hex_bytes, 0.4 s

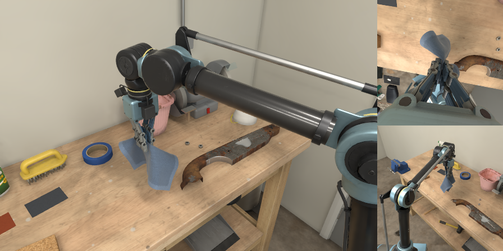R -127 517 686, 0 100 -1, 78 0 62, 6. Camera 1609, 0 55 83, 100 -1 0

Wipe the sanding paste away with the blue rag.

7A3CDF810800800800F14
